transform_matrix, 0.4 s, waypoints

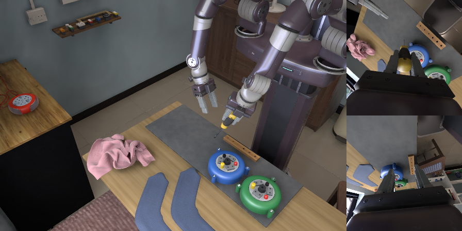R 361 -129 165, -1 45 -89, -100 0 1, 52. L 424 24 241, 1 -36 -93, -47 82 -32, 31. Base. Camera 1125 474 976, -50 -55 -67, -74 67 0
right matrix: -0.008 -1.000 -0.008 0.361 -0.894 0.003 0.449 -0.129 -0.449 0.011 -0.893 0.165; gripper: 0.052
left matrix: -0.880 -0.475 0.006 0.424 -0.445 0.820 -0.361 0.024 0.166 -0.320 -0.933 0.241; gripper: 0.031
base: 0.000 0.000 0.000

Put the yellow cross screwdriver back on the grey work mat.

right matrix: -0.014 -1.000 -0.011 0.358 -0.893 0.008 0.450 -0.115 -0.450 0.016 -0.893 0.180
left matrix: -0.408 -0.913 0.006 0.385 -0.821 0.364 -0.440 0.008 0.400 -0.185 -0.898 0.237; gripper: 0.015
base: 0.001 0.000 0.000
